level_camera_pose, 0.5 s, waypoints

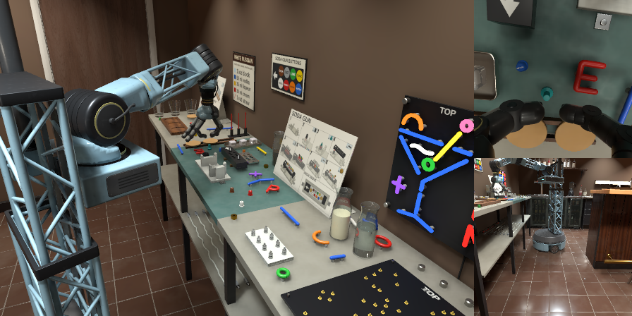R -153 579 1729, -2 100 -1, -90 -2 -43, 17, tips 0 -22 158, 30 123 159, 0 18 160, -30 123 158. Base. Camera 1554, 0 37 93, 100 0 0
R462645682498600499410498457017t500500500i500500500m500500500r500500500 B500500500

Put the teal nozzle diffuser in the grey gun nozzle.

R462651686500600500410500456017t500501500i500502499m500501501r500502498
